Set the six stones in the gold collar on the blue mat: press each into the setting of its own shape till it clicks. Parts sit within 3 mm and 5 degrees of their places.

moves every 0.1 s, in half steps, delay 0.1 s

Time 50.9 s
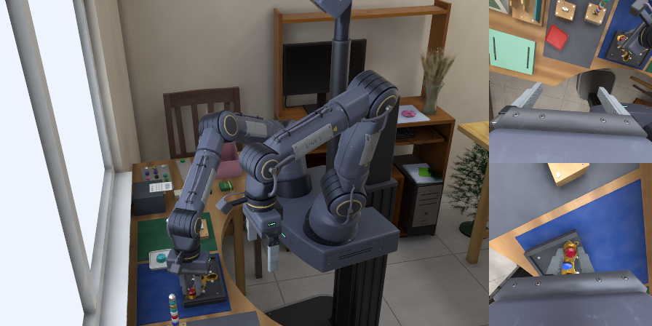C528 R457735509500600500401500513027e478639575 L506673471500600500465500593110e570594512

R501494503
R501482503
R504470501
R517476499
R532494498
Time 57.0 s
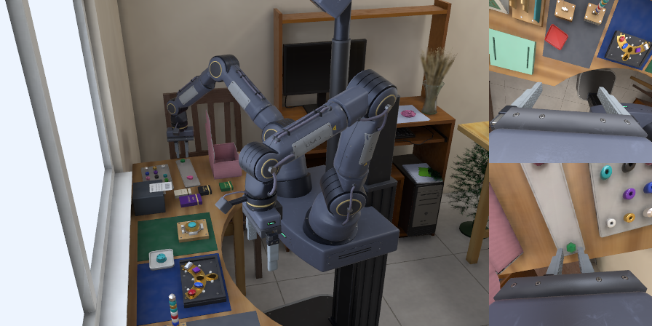C528 R427735718500600500400500493027e478629684 L506672472500600500465500593110e570594512

R500516500
R502508501502500501500
hold
R503500499
hold
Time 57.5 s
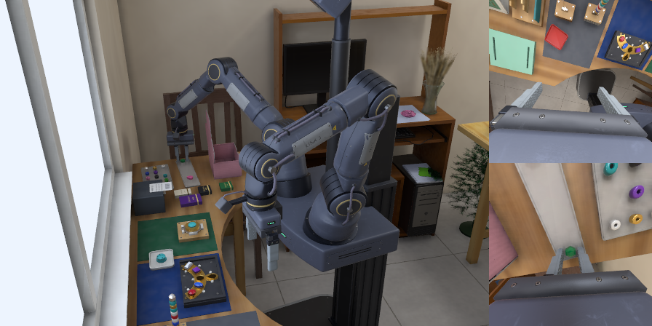C528 R427739718500600501400500493027e477630684 L506672472500600500465500593110e570594512

R503498499500500500473
hold
hold
hold
hold
hold
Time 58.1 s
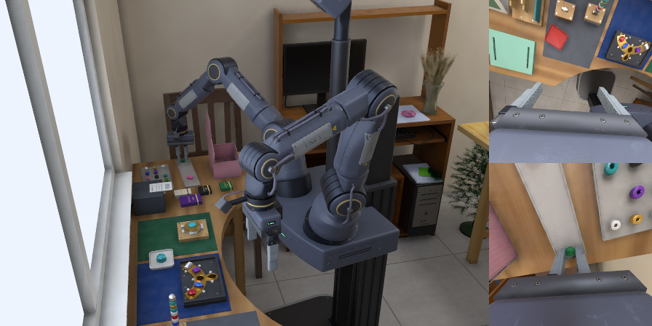C528 R427739718500600501400500493018e477630684 L506672472500600500465500593110e570594512

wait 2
R503480499
R502460494
R508452469
R518456441
R525458415500498500500
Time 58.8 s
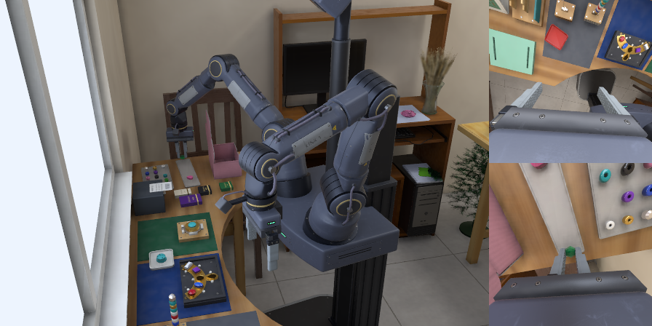C528 R428732714500600501400500493018e481622680 L506672472500600500465500593110e570594512

R527458402
R526462393498498499500
R527466391498498499500
R524472392500498500500
R525476390500498500500
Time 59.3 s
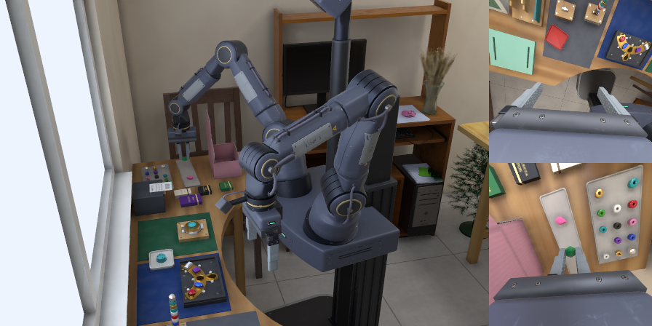C528 R434722688500600501400500492018e489608669 L506672472500600500465500593110e570594512

R523478389
R524480388498496499500
R524482388
R524486386
R522488385500498500500
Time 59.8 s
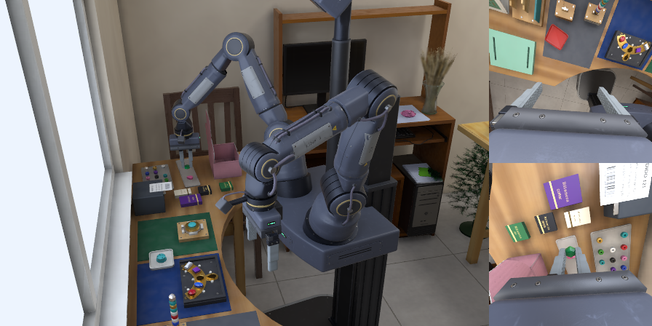C528 R440718659500600501401500490018e495602662 L506672472500600500465500593110e570594512

R521490389
R520490386500496500500
R521492389
R522496385498498499500
R520498386498498499500
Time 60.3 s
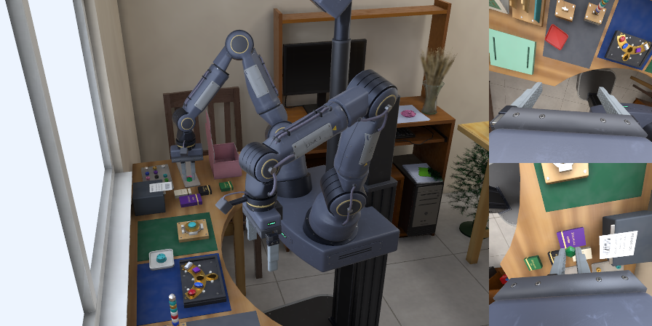C528 R445715630499600501401500487018e493600654 L506673471500600500465500593110e570594512

R519498388
R519498388500498500500
R519502388500498500500
R519504388498496499500
R519506388
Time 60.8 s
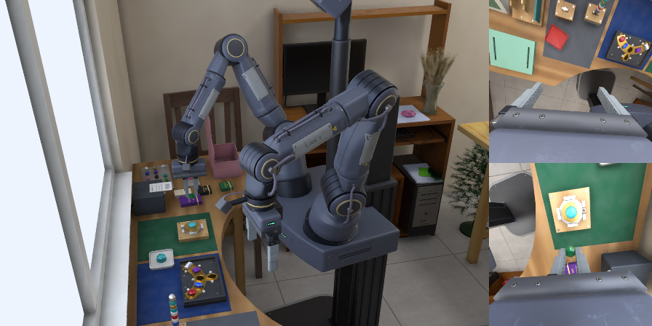C528 R450716600500600501401500485018e484602641 L506673471500600500465500593110e570594512

R519506388498498499500
R518508386500498500500
R517510388
R519514388499496502500
R518516390
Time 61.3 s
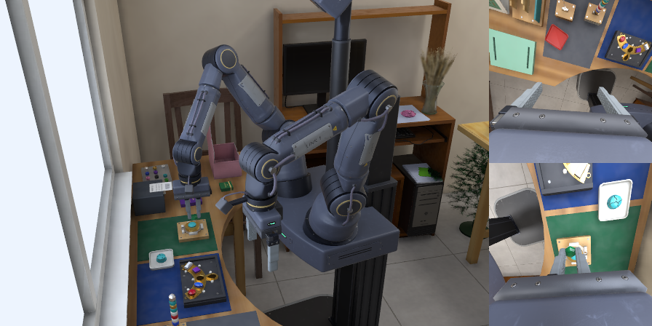C528 R455718571500600501401500484018e478607621 L506673471500600500465500593110e570594512

R516518391
R516522391
R516526391
R516530391
R514532403498500499500
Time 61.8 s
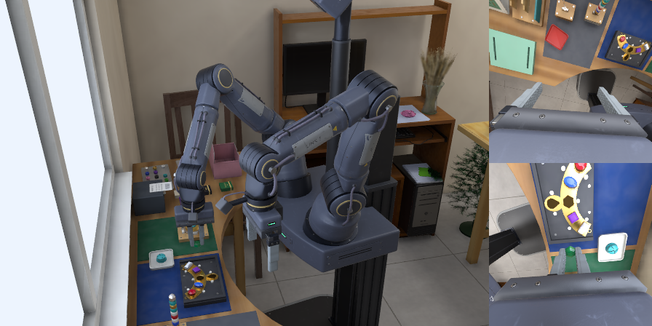C528 R459724542500600501402500482018e475618599 L506673471500600500465500593110e570594512

R513532420
R509526442
R505518461
R503510480
hold
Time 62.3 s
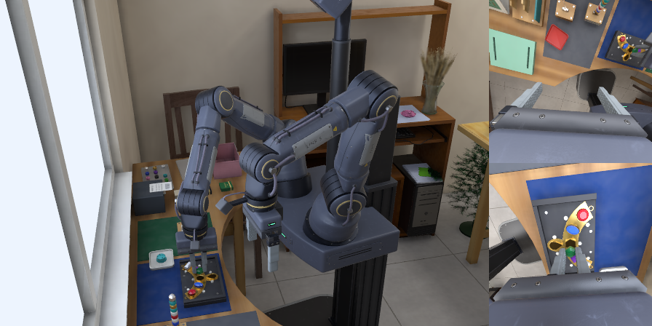C528 R461731525500600501402500482018e476627587 L506673471500600500465500593110e570594512

hold
hold
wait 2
R500498506
hold
hold
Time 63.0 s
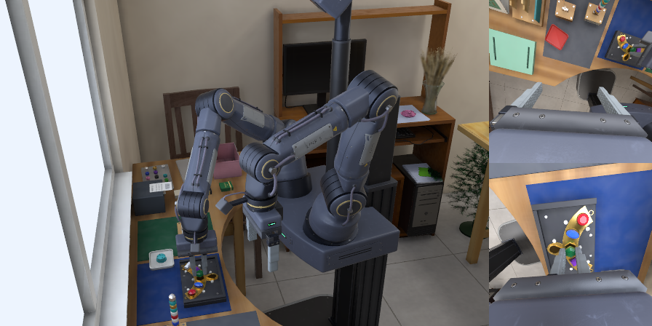C528 R461731525500600500402500482018e476627587 L506673471500600500465500593110e570594512

hold
R502508501
R502518501500498500500
R502520501
R501516503499498502510
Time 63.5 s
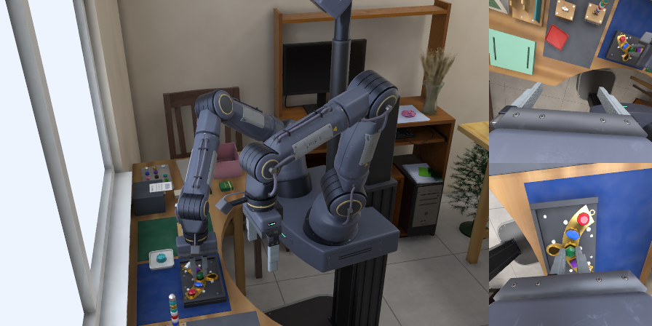C528 R461734525500600501402500481018e475628586 L506673471500600500465500593110e570594512

R501508503499500502508
hold
hold
hold
hold
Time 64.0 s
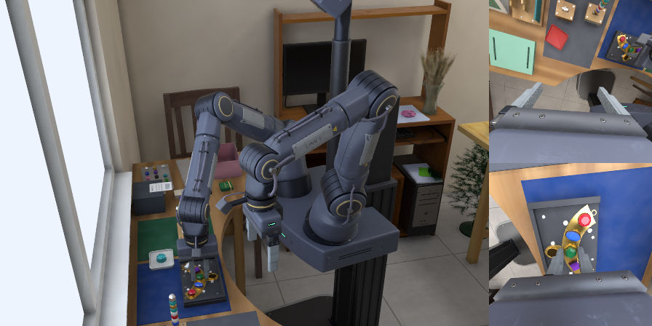C528 R461736525500600501402500481026e475629585 L506673471500600500465500593110e570594512

R499496502
R499482502
R503470503
R520476505
R533494507
R526510505
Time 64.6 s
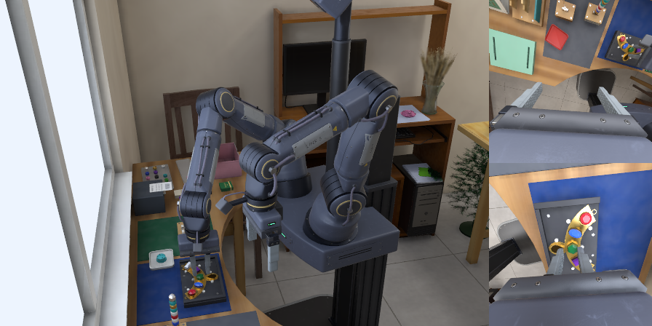C528 R465732526499600500402500481026e477626587 L506673471500600500465500593110e570594512

R509518503
R501528503
R501534504
R501536504
R501536504501500496500
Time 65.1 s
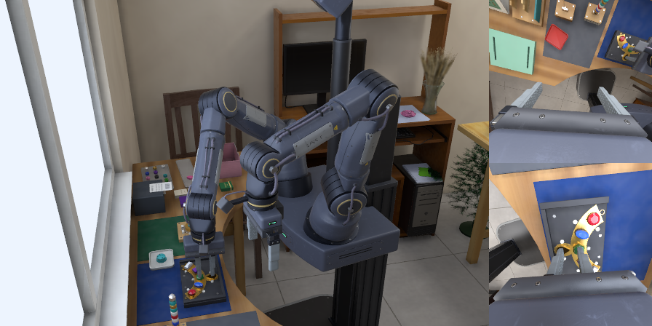C528 R466734526498600500402498481026e478626585 L506672472500600500465500594110e570594512

hold
hold
R501510504
R499486508
R493470533501494496500
R489462564499486497500
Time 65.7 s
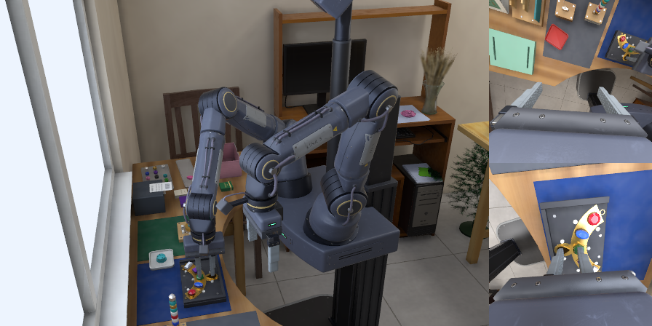C528 R465732526499600501402499481026e478624588 L506673471500600500464500593110e570595511

R484466590499480497500
R480470601501480498500
R478472609500480500500
R479476611500478500500
R479482611500478500500
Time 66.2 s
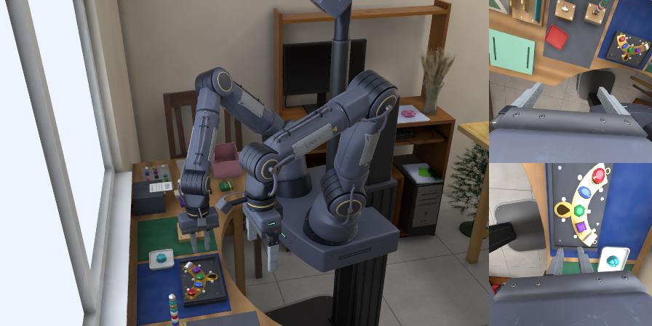C528 R460724550500600500406500465026e475613610 L506673471500600500465500593110e570594512

R480486609500478500500
R479486611500478500500
R478488613502478501500
R479492611502478501500
R480494609501478498500
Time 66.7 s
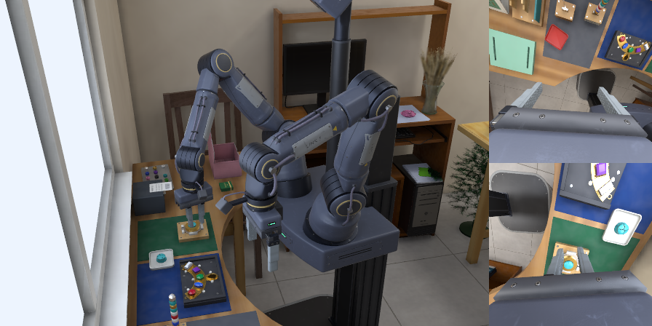C528 R454721578499600500415499447026e477607632 L506673471500600500465500593110e570594512

R481496612501478498500
R482496610500480500500
R481498612502478501500
R482500610502478501500
R482504608500478500500
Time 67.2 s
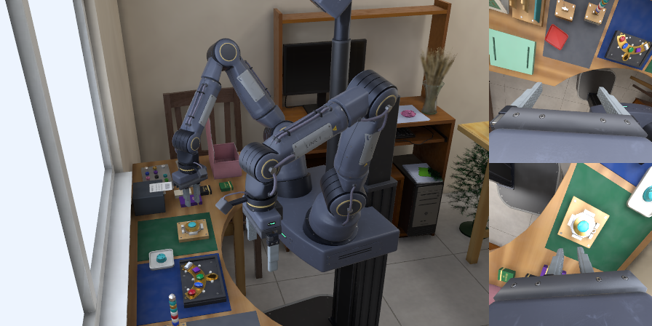C528 R449720607500600500427500431026e483605651 L506672471500600500465500593110e570594512

R482504610500476500500
R483506611500476500500
R484508609500476500500
R484510609502478501500
R483512611502480501500
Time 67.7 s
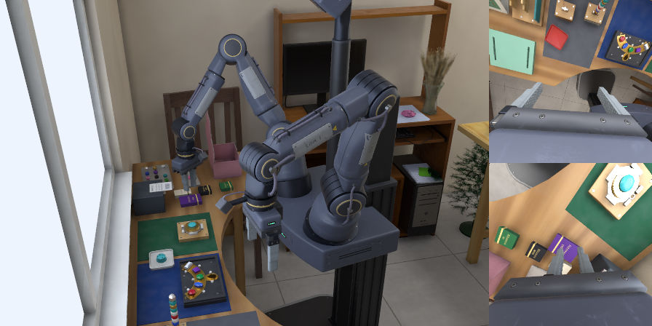C528 R444722635500600500443500418026e489605662 L506673471500600500465500593110e570594512

R486516609500480500500
R488520610500482500500
R489524608499486502500
R489526606501488503500
R493528595502490501500
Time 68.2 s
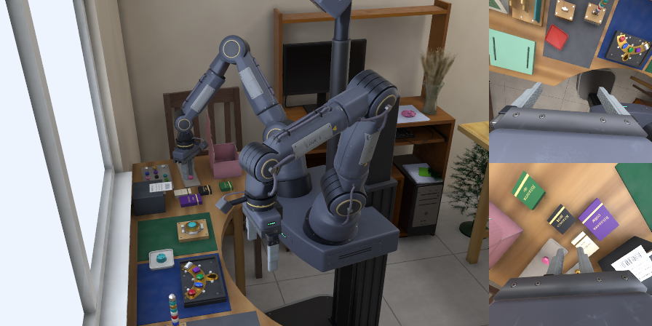C528 R440727663500600500456500410026e490609672 L506672472500600500465500593110e570594512

R496530581500492500500
R499526559500496500500
R500520542
R502510520
hold
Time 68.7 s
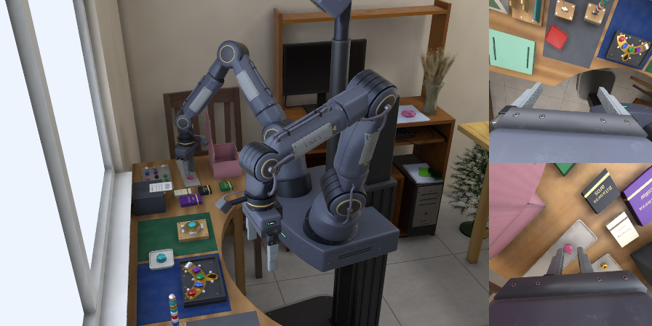C528 R439734680500600500460500408026e488615678 L506672472500600500465500593110e570594512

hold
hold
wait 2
R503498497
hold
hold
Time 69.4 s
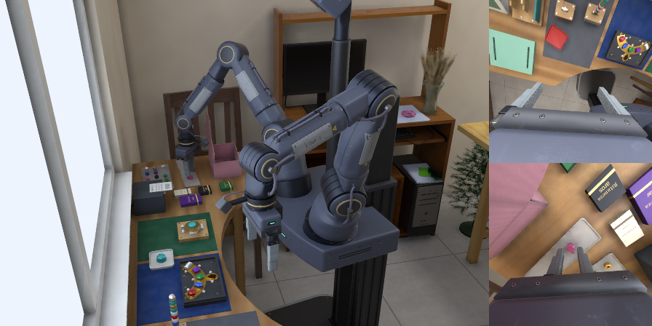C528 R439734680500600500460500408026e488614677 L506672472500600500465500593110e570594512

hold
R500510500
R500518500
R502522501
R502516501
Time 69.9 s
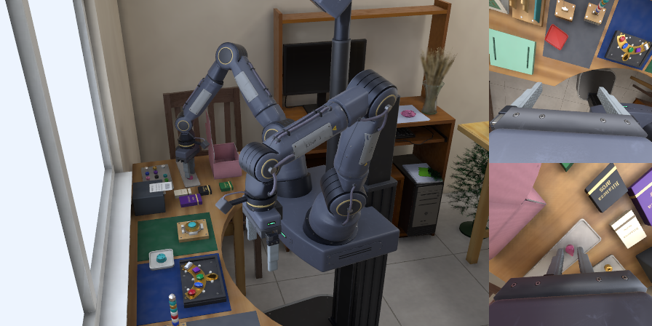C528 R439737680500600500460500408026e486616678 L506673472500600500465500593110e570594512

R502510501
R502504501
hold
hold
R503498499500498500474
hold
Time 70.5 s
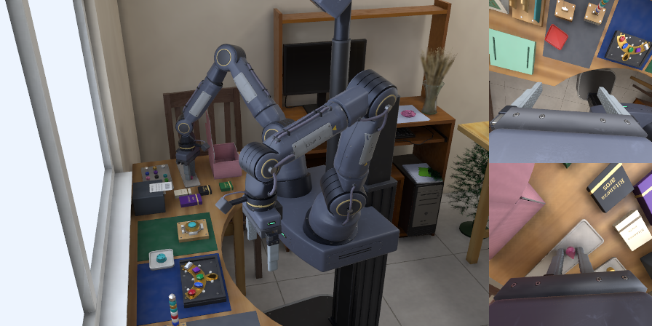C528 R439739680500600500460500408026e485617678 L506672472500600500465500593110e570594512

hold
hold
hold
hold
hold
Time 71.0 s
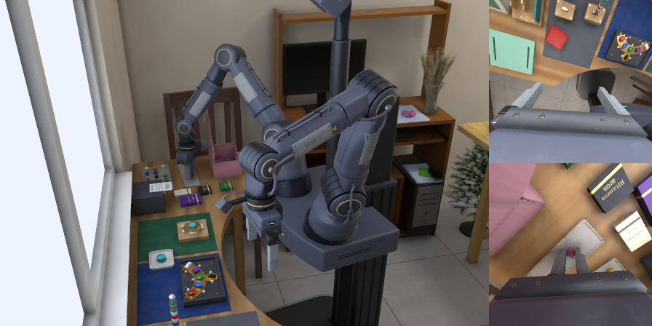C528 R439739680500600500461500408017e485617678 L506672472500600500465500593110e570594512

hold
R500480500
R502462494
R500454468500496500500
R500460439500490500500
R500464413500488500500
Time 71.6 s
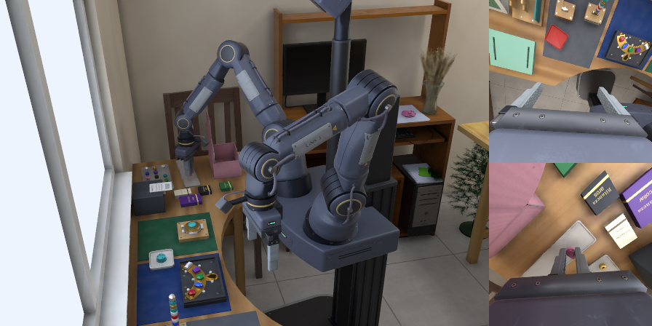C528 R438731674500600500463500407017e488612675 L506672472500600500465500593110e570594512

R505466398500488500500
R511468394500490500500
R514472391500490500500
R516478391500490500500
R516482391498490499500
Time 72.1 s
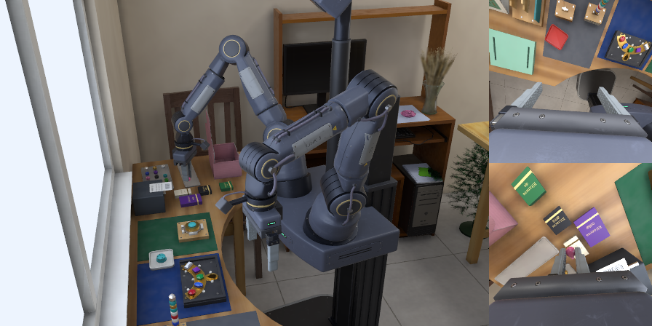C528 R441724647500600501473501404017e489607666 L506673471500600500465500593110e570594512

R518484392498492499500
R520486391500494500500
R522488391500496500500
R523490389500496500500
R525492390498494499500
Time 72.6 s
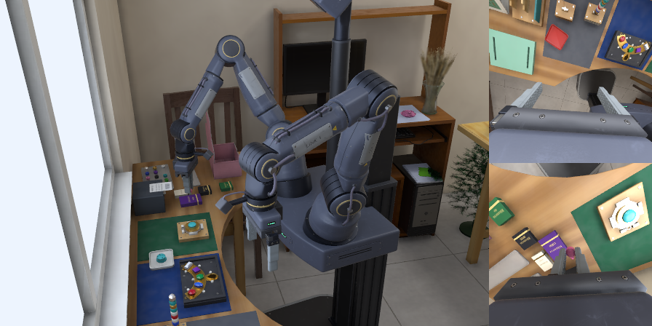C528 R446721618500600501478501403017e484606657 L506673471500600500465500593110e570594512

R524496392
R524496392500496500500
R527498391500496500500
R526500393499494502500
R525502395497494501500
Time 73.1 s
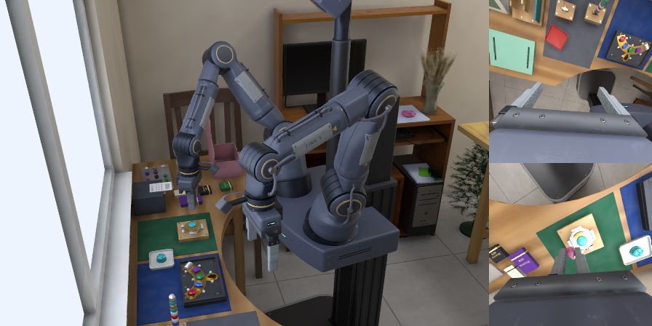C528 R452720590500600501482501402017e476608642 L506673471500600500465500593110e570594512

R526502393498494499500
R530504394
R530508394500496500500
R530510394499494502500
R530512394
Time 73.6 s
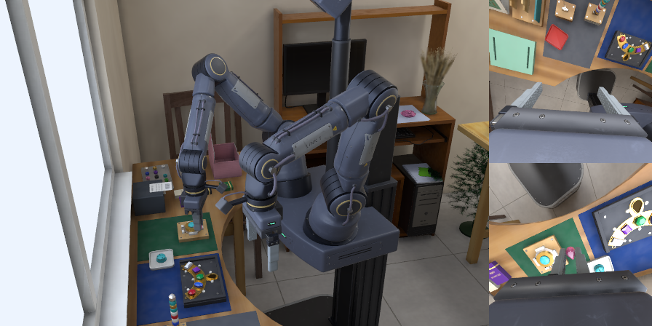C528 R459722563500600501487501401017e470614622 L506673471500600500465500593110e570594512

R532514393498496499500
R531518396498494499500
R530522398
R528524410499496502500
R526526422
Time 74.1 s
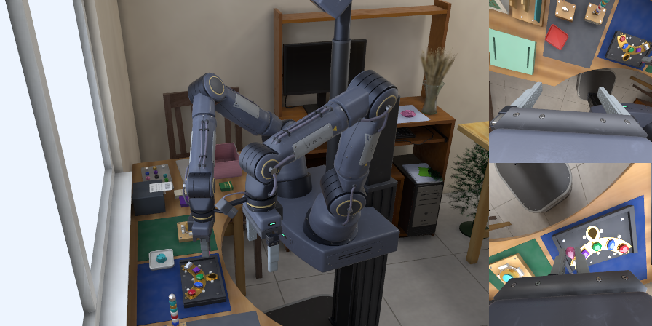C528 R467727536500600501490501400017e470623600 L506673471500600500465500593110e570594512

R520522441500498500500
R515518463498498499500
R508508482
hold
hold
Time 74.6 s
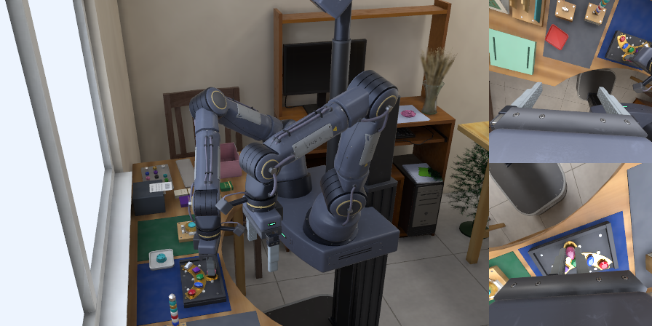C528 R470731526500600500492500400017e471628591 L506673471500600500465500593110e570594512

hold
hold
hold
R500498506
hold
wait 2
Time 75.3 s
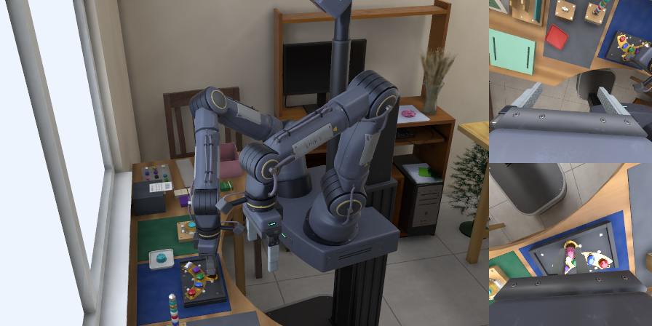C528 R470731527500600500492500400017e471628592 L506673471500600500465500593110e570594512

R501510503500498500500
R502520501
R499522502
R499516502500500500510
R501508503500500500508
R501504503
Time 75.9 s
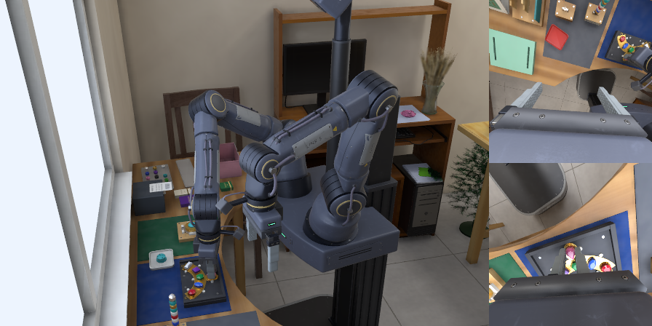C528 R470735527500600500493500400017e470630590 L506673471500600500465500593110e570594512

hold
hold
hold
R501494503
R501482503
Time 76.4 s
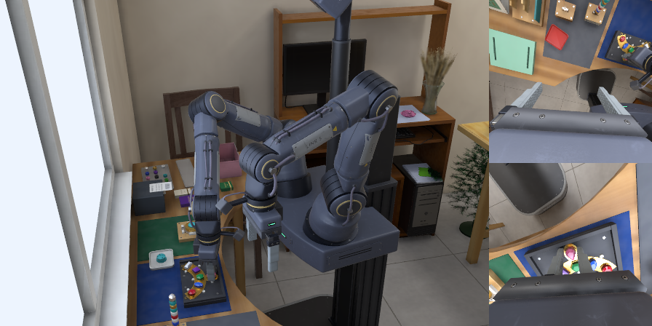C528 R470736527500600500493500400025e470631590 L506673471500600500465500593110e570594512

R501470504
R501476517
R500494530
R500510525
R501518511
